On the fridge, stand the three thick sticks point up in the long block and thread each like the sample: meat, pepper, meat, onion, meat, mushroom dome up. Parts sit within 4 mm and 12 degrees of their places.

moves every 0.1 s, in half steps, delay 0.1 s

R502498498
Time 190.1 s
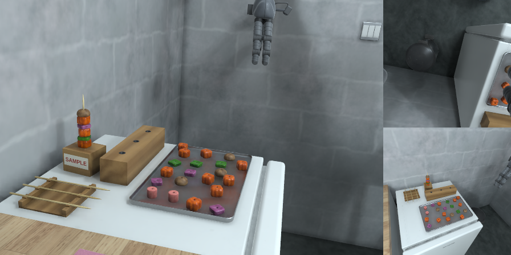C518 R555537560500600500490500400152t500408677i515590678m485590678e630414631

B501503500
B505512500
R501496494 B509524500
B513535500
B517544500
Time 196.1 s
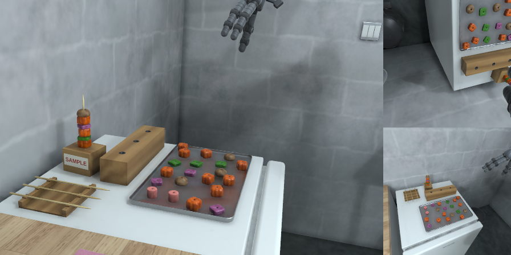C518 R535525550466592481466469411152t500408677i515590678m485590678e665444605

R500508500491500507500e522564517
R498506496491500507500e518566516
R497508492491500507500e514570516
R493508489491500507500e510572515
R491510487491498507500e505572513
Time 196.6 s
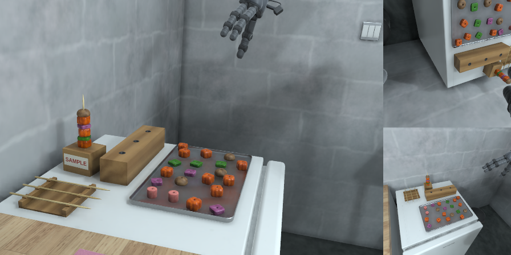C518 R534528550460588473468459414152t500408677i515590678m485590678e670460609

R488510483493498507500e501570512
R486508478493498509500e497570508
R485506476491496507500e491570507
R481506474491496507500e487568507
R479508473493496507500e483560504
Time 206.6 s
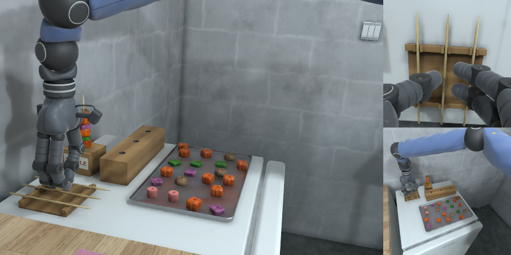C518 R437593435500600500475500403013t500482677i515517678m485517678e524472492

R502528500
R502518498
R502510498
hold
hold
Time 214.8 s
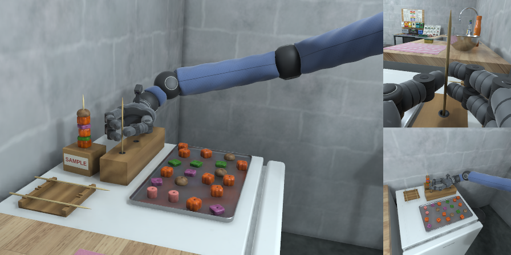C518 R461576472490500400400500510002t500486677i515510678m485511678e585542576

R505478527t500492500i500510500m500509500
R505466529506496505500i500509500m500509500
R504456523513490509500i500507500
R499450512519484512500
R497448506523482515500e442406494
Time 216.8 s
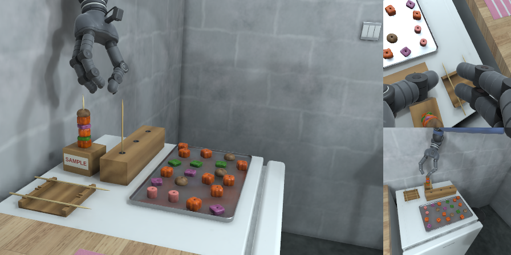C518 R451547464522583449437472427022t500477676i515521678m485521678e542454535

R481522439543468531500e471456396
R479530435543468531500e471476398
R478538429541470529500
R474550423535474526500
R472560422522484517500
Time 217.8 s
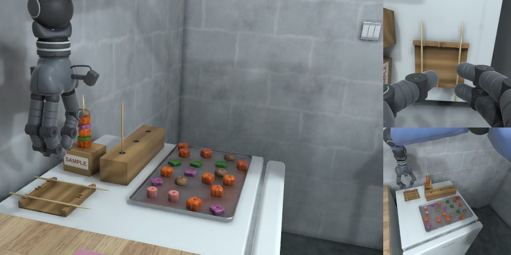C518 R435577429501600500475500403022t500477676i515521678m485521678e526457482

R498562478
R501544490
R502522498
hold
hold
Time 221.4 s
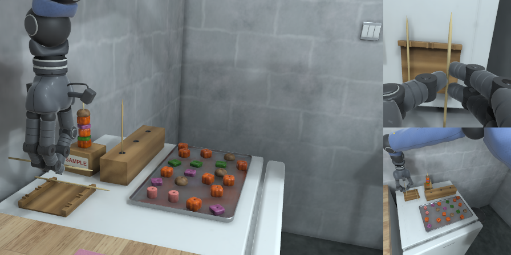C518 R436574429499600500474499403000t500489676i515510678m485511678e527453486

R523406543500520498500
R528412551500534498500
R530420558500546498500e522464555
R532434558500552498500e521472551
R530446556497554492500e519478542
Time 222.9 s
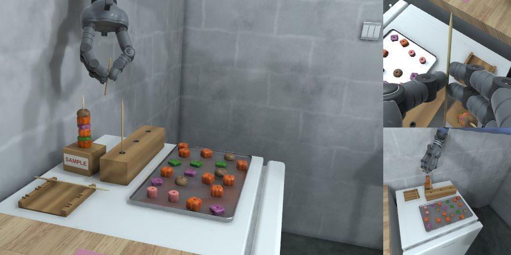C518 R455540467516577438403499475000t500489676i515510678m485511678e549457548

R526502551443514488500
R526506555441506489500
R528514557439502489500
R529528562441502489500
R533542564443500490500
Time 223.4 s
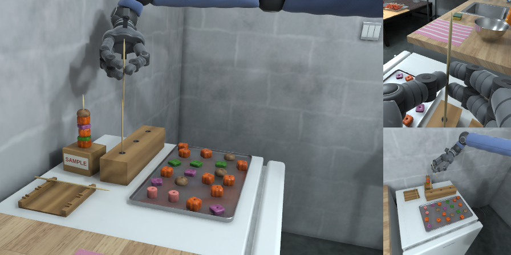C518 R462540482515534407401500484000t500489676i515510678m485511678e564488572

R530556558451500492500
R524570541462500494500e514584500
R516568522476500495500
R507554507488500499500t500508497m500492496
R504534498
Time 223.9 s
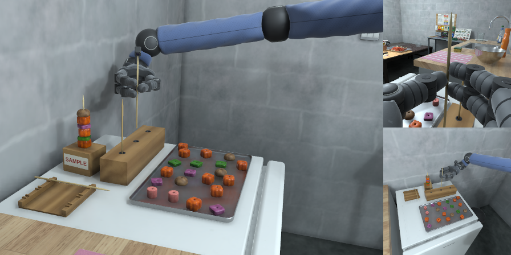C518 R467555494516501401401500484000t500489676i515510678m485511678e571511577

hold
R504500498
Rt500509496m500494497
R502498496
hold
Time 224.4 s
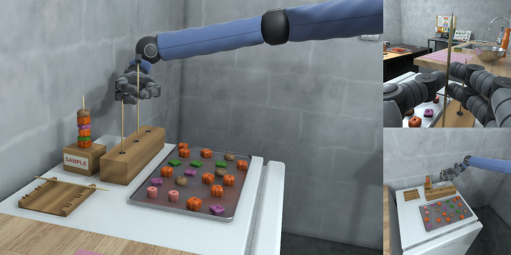C518 R467559494516500401401500484000t500489676i515510678m485510677e571514576

hold
R502498496
R503498494
hold
hold
hold
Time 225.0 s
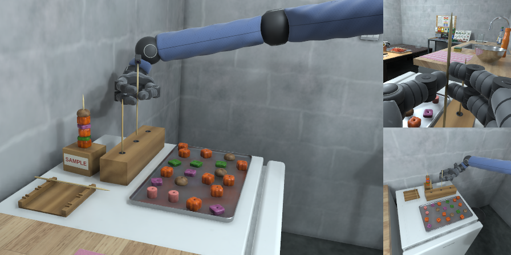C518 R467559494516500401401500484000t500489676i515510678m485510677e571514575

R502498498
R502502498
R502506496
R500508496
R500506496
R502506496
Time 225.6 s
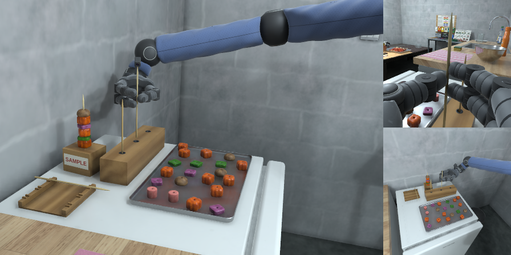C518 R467561494516500401401500484000t500489676i515510678m485510677e570515575

R502506496
R502506496
R502506496
R502508496
R502506496
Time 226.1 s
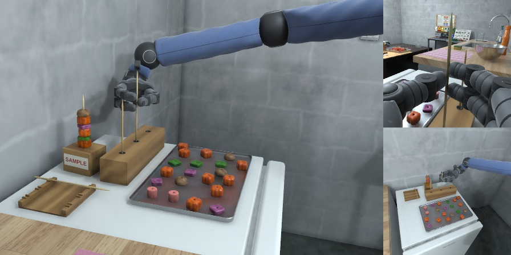C518 R467564494516500401401500484000t500489676i515510678m485510677e570515574

hold
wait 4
R502496498
hold
R504496498
hold
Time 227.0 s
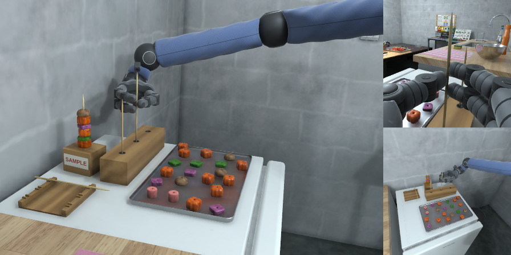C518 R467564494516500401401500484000t500489676i515510678m485510677e569516574

hold
R502498496
R502510496
R502524496
R502534496
R500536498
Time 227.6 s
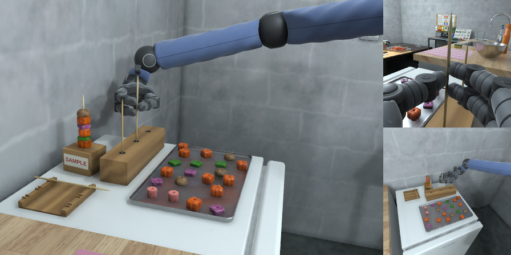C518 R467567494516500401401500484000t500489676i515510678m485510677e569517573

R502532498
R502524496
R502512496
hold
hold
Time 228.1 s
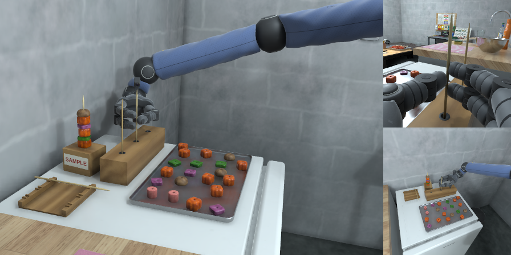C518 R467576494516500401401500484000t500489676i515510678m485510677e567519570

R502498498
Rt500508497i500494498m500495498
R502496496t500503499i500498499m500498499
Rt500499500i500501500m500501500
R504494498t500498500i500502500m500502500
R502494500t500497500i500503500m500503500
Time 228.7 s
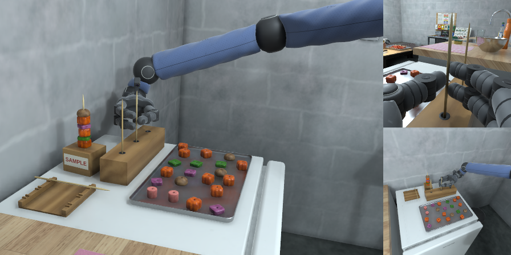C518 R467576494516500401401500484002t500488677i515512678m485512678e567519570

R499488510t500496500i500504500m500504500
R498480522t500495500i500505500m500505500
R497468526506500501500t500495500i500504500
R498458522512500501500t500497500
R498446516524500505500m500501501
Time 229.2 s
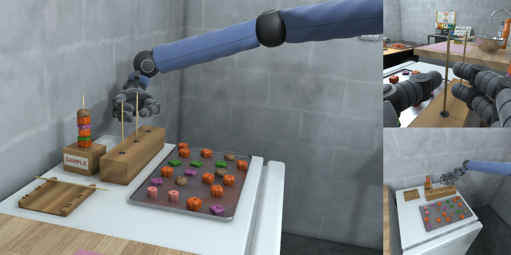C518 R466571499516503401401500484013t500481677i515517678m485517677e567515572

R499436510536500506500
R497434506544500507500e488388503
R496438502551500510500e481390488
R492444495555498510500e480388480
R491450489557496508500e475382469
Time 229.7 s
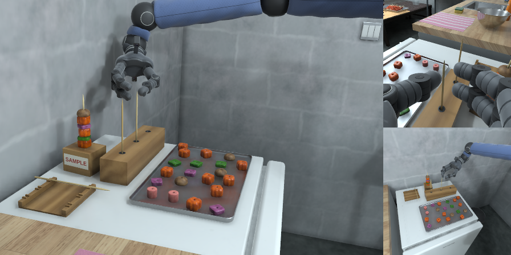C518 R464556502513539409401499485014t500481677i515518678m485518678e568491576

R490454481557492508500e465378454
R489458475555484510500
R487468470553478512500
R486476466551474514500
R488484464549470515500
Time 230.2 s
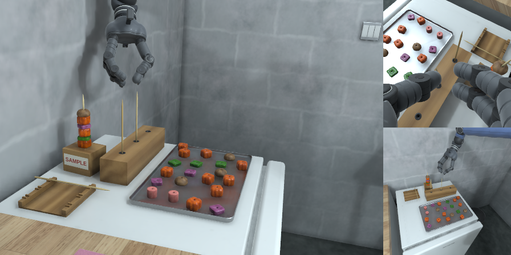C518 R461548497516579441404499473014t500481677i515518678m485518678e560460564

R488490462548468517500
R488496460544466519500e464428405
R489500458542464521500
R490504459538462524500
R490508459534460524500
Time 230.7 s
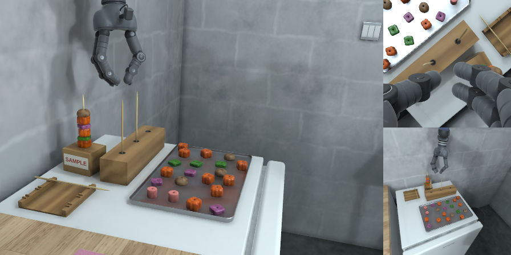C518 R456547489512598482417499444014t500481677i515518678m485518678e551438540

R488512458524456521500
R485516452514450516500
R484524448509446509500e470518458
R480530441504446504500
R477542433500452502500
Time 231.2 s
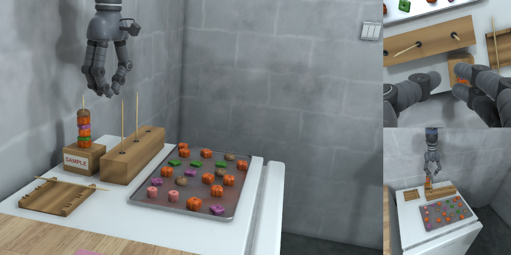C518 R452553477500600500451500413014t500481677i515518678m485518678e546433527

R476550425500458502500e456548445
R477558421500472502500e452566446
R478562425
R478566429
R479570431
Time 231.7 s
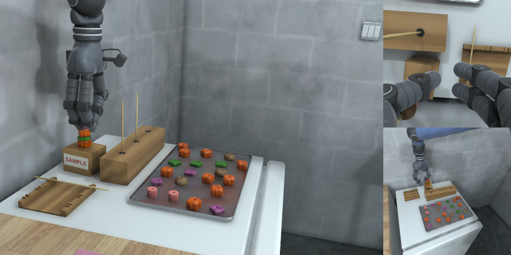C518 R444569458500600500475500403014t500481677i515518678m485518678e535445513

R485570440
R489566453
R493556471
R497542488e486536478
R500524496e493518487
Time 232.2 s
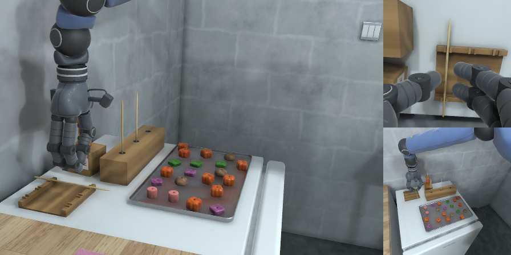C518 R440587446500600500475500403015t500481677i515518678m485518678e528459500

Re496512496
R504498498
R502498498500500500500
hold
hold
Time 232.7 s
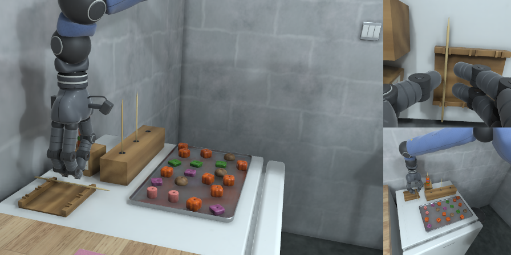C518 R440589445500600500475500403015t500481677i515518678m485518678e527461499

R502504498504500500500
R502516498508500499500
R500526498508500497500
R500532500506500499500
R502530500e491542491
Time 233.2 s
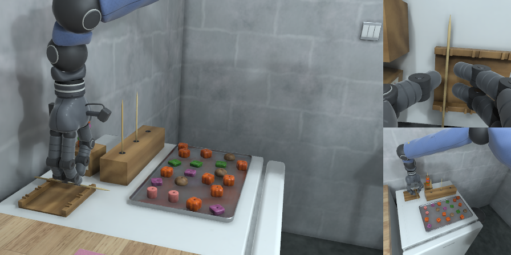C518 R440594446501600504475504403015t500481677i515518678m485518678e526463495

R502524500e494544501
R502512500e496532502
R504504498
hold
hold
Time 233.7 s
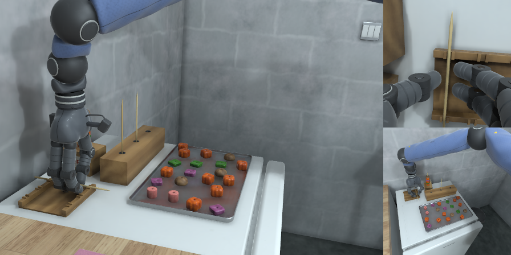C518 R440599446501600505475505403014t500481677i515518678m485518678e525470496

Rt500501500i500499500m500499500
Rt500505500i500495500m500495500
hold
Rt500505500i500495500m500494500
Rt500505500i500495500m500494500
Rt500505500i500495500m500494500
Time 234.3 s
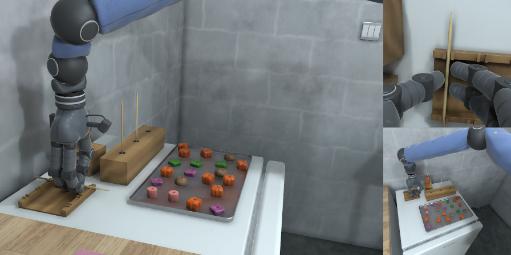C518 R440599446501600505475505403005t500486677i515513678m485513678e525470496

Rt500502500i500495500
Rt500503498i500497498m500497498
Rt500507496i500495497m500494497
Rt500510495i500494496m500493496
hold
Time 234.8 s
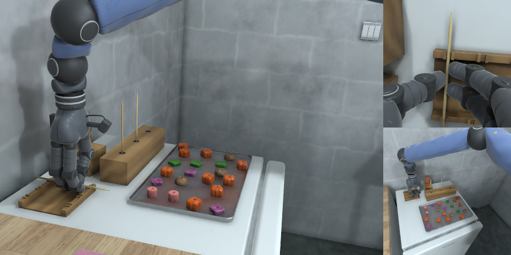C518 R440599446501600505475505403000t500488676i515510678m485510678e525470496

R502488496i500493497m500493497
R502472496
R502450498
R502430498
R506412505e510452501
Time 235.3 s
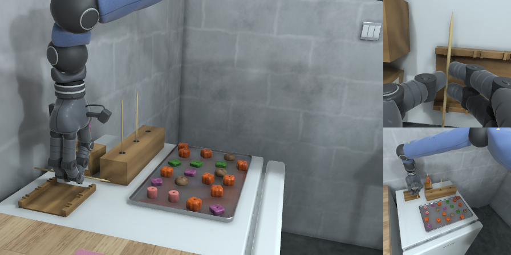C518 R440592446501600505475505403000t500488676i515510677m485510678e526466496

R508400515e515442510
R515398526e518442520
R520400534
R523406547
R528414555500502498500
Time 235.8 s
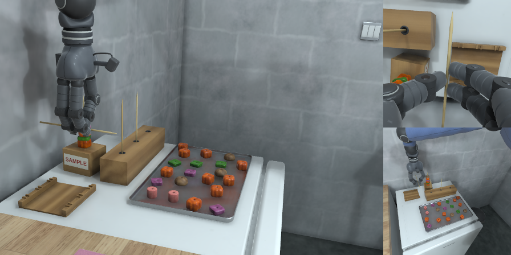C518 R443565453500600505475505403000t500488676i515510677m485510678e531449504

R531420562500514498500e531450544
R533428568500532498500e536442538
R533440568500546498500e532460542
R533452564500554498500e527480545
R528466557497556494500e523482533
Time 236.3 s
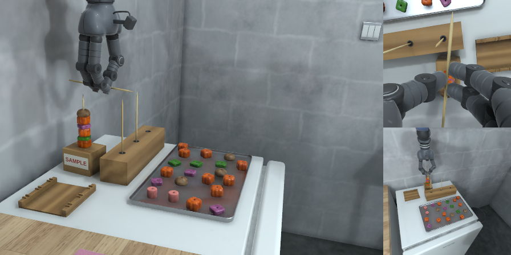C518 R452546471502600504450504413000t500488676i515510677m485510678e542434519

R523474551489552487500e513498528
R519480544482548480500e511508529
R517486542474544477500e508518535
R516486538466540476500e508538551
R516490538462538478500e512560570
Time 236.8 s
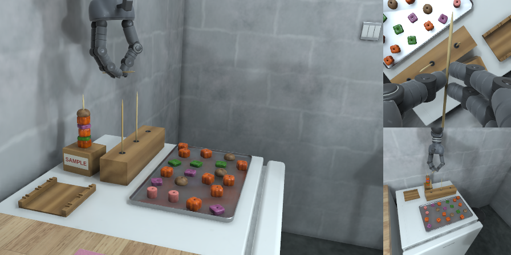C518 R458540485517597480415504447000t500488676i515510677m485510678e549434534

R518494540458536479500e519568581
R518496538456534481500e531564586
R520500536451530485500e540572595
R520500536449528486500e547590602
R520504538447524488500
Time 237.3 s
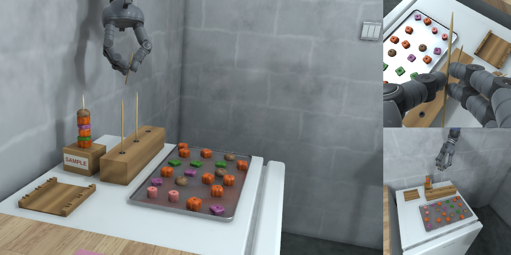C518 R462539494519579441404503472000t500488676i515510677m485510678e557447555

R519508542443518490500
R521512545441512491500
R523518547441506491500
R525528547439502491500
R525540547438502493500
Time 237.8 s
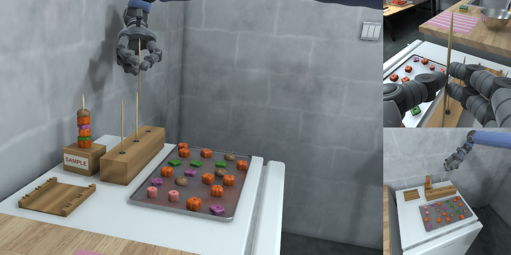C518 R468542507517531407402501483000t500488676i515510677m485510678e570481577

R525558545446502494500
R520570534458502495500
R514564518474502497500
R508550503
R504528496
